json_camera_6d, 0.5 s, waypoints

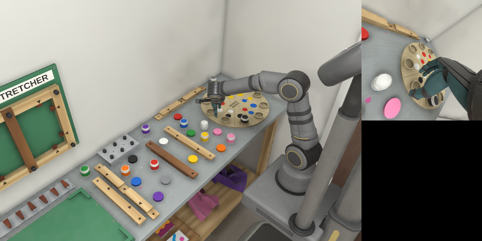R 165 -45 1488, 10 76 64, 18 -64 74, 49, tips 12 9 105, 18 70 105, 3 70 106. Base. Camera 1019, -1 -76 -65
{"arm": {"position": [0.165, -0.045, 1.488], "rotation": [-0.977, -0.039, 0.208, 0.183, -0.644, 0.743], "gripper": 0.049, "thumb": [0.012, 0.009, 0.105], "index": [0.018, 0.070, 0.105], "middle": [0.003, 0.070, 0.106]}, "base": [0.000, 0.000, 0.000]}

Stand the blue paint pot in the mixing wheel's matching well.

{"arm": {"position": [0.018, -0.029, 1.493], "rotation": [-0.989, -0.081, 0.121, 0.145, -0.650, 0.746], "gripper": 0.049, "thumb": [0.012, 0.008, 0.105], "index": [0.018, 0.070, 0.105], "middle": [0.003, 0.070, 0.106]}, "base": [0.000, 0.000, 0.000]}
